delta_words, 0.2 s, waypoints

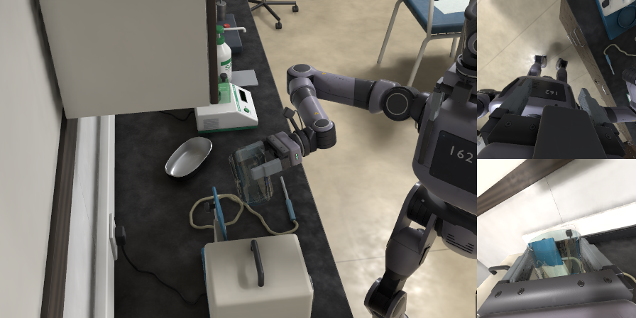R 22 1022 1149, -91 12 -41, -38 20 90, 86. L 467 830 1067, 0 100 0, -80 0 60, 94. Camera 2161, 0 66 75, 100 0 0

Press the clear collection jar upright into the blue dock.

R right 10 down 50 near 80 tipaway 4 ccw 4 tipleft 9 close 10 L right 1
